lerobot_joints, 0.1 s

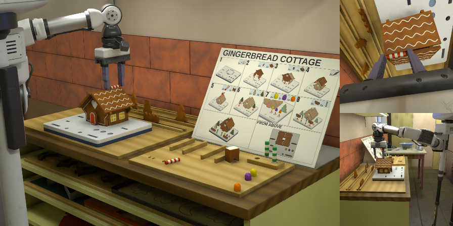R joints -58 104 79 98 75 99 58, 739 64 1001, 0 0 -100, -98 18 0, 50. Torso joints 587. Base. Camera -602 -1051 1360, 80 54 -26, 55 -83 -2
{"j1.pos": -58.0, "j2.pos": 104.0, "j3.pos": 79.0, "j4.pos": 97.7, "j5.pos": 74.5, "j6.pos": 98.7, "j7.pos": 58.1, "grip.pos": 46, "t1.pos": 586.8, "forward.pos": 0.0, "left.pos": 0.0, "turn_left.pos": 0.0}

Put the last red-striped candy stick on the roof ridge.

{"j1.pos": -57.9, "j2.pos": 104.8, "j3.pos": 78.2, "j4.pos": 97.3, "j5.pos": 73.7, "j6.pos": 99.5, "j7.pos": 58.0, "grip.pos": 52, "t1.pos": 586.9, "forward.pos": 0.0, "left.pos": 0.0, "turn_left.pos": 0.0}
